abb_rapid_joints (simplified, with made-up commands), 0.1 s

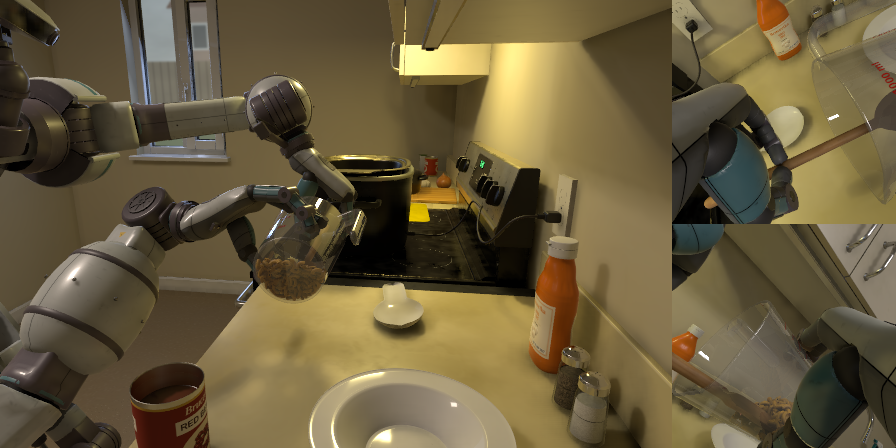R joints 58 29 -49 137 -43 -93 51, 666 -121 186, 78 -31 -54, 53 -12 84, 101, tips 21 -1 153, 30 123 155, 6 119 154. L joints 124 42 -92 117 69 -81 80, 678 53 151, -15 -7 -99, -99 -2 15, 0, tips 25 -44 133, 27 -68 135, 9 -55 79. Torso joints 446. Camera 820 -718 393, -14 96 -26, 99 15 0
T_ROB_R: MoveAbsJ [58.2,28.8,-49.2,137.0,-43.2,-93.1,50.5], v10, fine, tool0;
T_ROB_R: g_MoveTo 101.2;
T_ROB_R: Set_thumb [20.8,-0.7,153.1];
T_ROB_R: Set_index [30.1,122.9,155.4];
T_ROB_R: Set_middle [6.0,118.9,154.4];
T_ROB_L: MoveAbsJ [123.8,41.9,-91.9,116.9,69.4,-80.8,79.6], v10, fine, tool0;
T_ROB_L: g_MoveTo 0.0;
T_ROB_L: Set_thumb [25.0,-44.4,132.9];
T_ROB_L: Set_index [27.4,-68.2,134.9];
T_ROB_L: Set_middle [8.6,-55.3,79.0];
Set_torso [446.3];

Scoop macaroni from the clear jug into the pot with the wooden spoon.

T_ROB_R: MoveAbsJ [58.3,28.8,-49.2,137.1,-43.2,-93.2,50.4], v10, fine, tool0;
T_ROB_R: g_MoveTo 86.2;
T_ROB_R: Set_thumb [22.7,29.4,153.1];
T_ROB_R: Set_index [29.6,107.7,158.2];
T_ROB_R: Set_middle [5.9,107.7,154.7];
T_ROB_L: MoveAbsJ [121.9,44.0,-90.9,117.6,69.0,-77.2,80.0], v100, fine, tool0;
T_ROB_L: Set_thumb [28.5,-60.5,125.8];
T_ROB_L: Set_index [31.7,-50.4,122.2];
T_ROB_L: Set_middle [8.6,-55.4,79.5];
